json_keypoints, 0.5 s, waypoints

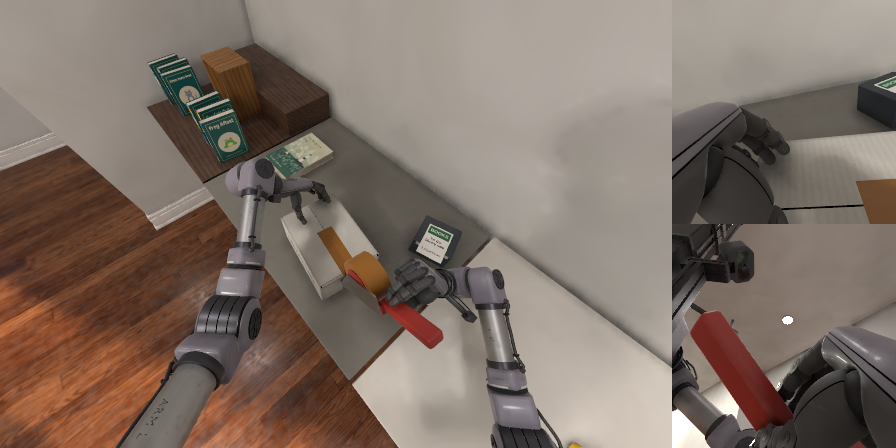R 360 -116 251, -45 89 -1, 28 16 95, 15, tips 20 25 125, 21 58 125, 5 53 124, -12 43 55, -28 40 51. L 661 62 139, -23 -40 -89, -75 65 -10, 82, tips 15 2 125, 25 -95 126, 5 -96 126, -15 -95 122, -38 -94 107. Base. Head 0 58. Camera 229 0 747, 53 0 -85, 0 -100 0
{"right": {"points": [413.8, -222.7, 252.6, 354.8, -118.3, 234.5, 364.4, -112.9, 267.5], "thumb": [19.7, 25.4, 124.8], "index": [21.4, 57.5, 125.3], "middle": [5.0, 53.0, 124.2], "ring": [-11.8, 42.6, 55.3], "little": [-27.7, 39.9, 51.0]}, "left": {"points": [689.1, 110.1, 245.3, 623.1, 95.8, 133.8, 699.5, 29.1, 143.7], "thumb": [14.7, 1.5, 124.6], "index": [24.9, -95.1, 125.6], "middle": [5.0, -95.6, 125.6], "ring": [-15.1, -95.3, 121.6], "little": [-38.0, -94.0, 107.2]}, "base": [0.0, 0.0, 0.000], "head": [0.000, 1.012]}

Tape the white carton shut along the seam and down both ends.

{"right": {"points": [413.8, -221.5, 248.8, 358.7, -115.0, 237.5, 360.0, -114.2, 258.0], "thumb": [12.4, 67.2, 105.7], "index": [19.4, 30.7, 110.7], "middle": [5.0, 46.7, 121.3], "ring": [-11.6, 42.6, 55.3], "little": [-27.5, 40.0, 50.9]}, "left": {"points": [686.2, 112.5, 238.9, 619.4, 99.3, 126.7, 698.8, 29.4, 138.1], "thumb": [8.8, 6.3, 122.7], "index": [25.1, -94.7, 125.4], "middle": [5.0, -95.9, 125.6], "ring": [-15.0, -95.5, 121.6], "little": [-37.8, -94.3, 107.4]}, "base": [0.2, 0.1, 0.000], "head": [0.003, 1.013]}
